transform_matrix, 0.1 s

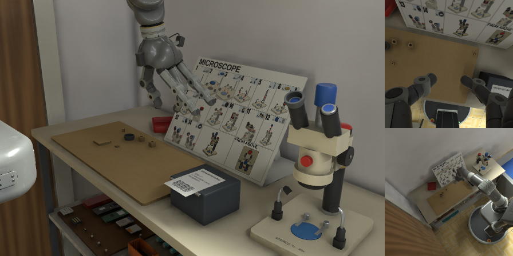R 581 92 196, 19 -2 -98, 8 -100 3, 46, tips 0 -36 176, 30 125 157, 0 33 178, -30 125 157. Base. Camera -58 -649 473, 66 67 -34, 71 -70 1
matrix: 0.978 0.078 0.194 0.581 0.083 -0.996 -0.017 0.092 0.192 0.033 -0.981 0.196; gripper: 0.046; thumb: 0.000 -0.036 0.176; index: 0.030 0.125 0.157; middle: 0.000 0.033 0.178; ring: -0.030 0.125 0.157
base: 0.000 0.000 0.000

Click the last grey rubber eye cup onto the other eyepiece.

matrix: 0.987 -0.026 0.156 0.592 -0.024 -1.000 -0.012 0.146 0.156 0.008 -0.988 0.174; ring: -0.030 0.124 0.158
